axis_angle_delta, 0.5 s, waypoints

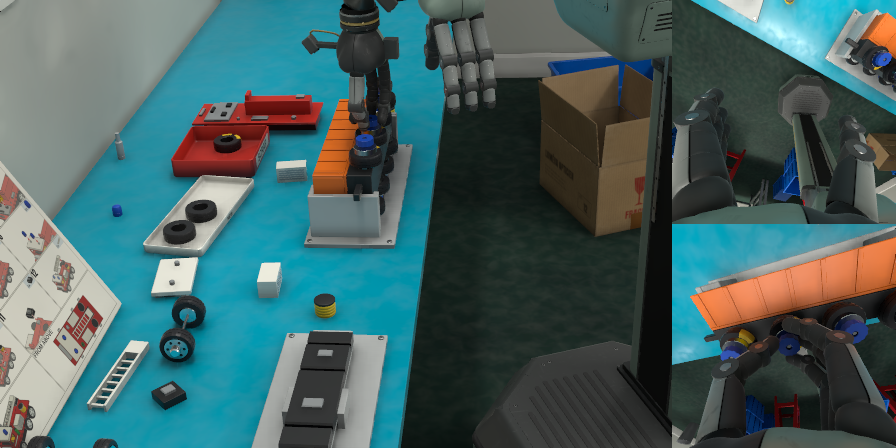R 465 -37 158, 0 0 -100, -52 -85 0, 20, tips 0 -14 144, 23 7 144, 0 24 148, -23 8 144. L 420 244 318, 0 0 -100, 0 -100 0, 126, tips 0 76 145, 23 -74 147, 0 -74 147, -23 -74 147. Base. Camera 826 1428 808, -17 -86 -49, -97 24 -7

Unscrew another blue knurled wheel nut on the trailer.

right position: 0.0 0.2 0.0; rotation: 0.00 -0.01 1.00 38.2; gripper: 0.6; thumb: 0.0 0.7 -0.2; index: 0.0 0.0 0.0; middle: 0.0 -1.5 -0.4; ring: 0.0 0.7 0.2
left position: 0.0 0.0 0.0; rotation: 0.82 -0.58 0.03 0.1
base: 0.0 0.0 0.0
